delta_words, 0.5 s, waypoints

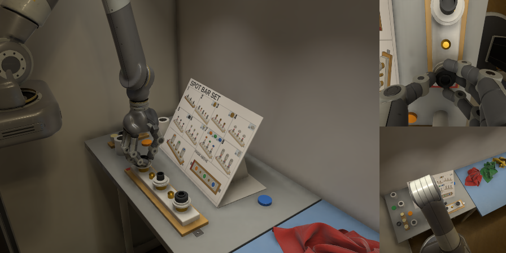R -163 579 949, 0 100 0, -85 0 -53, 33, tips 0 -24 175, 30 9 174, 0 32 179, -30 11 174. Camera 664, -1 45 90, 100 2 0

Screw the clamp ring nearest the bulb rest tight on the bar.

R left 1 near 2 cw 33 close 17t500522491i500499500m500477494r500500500
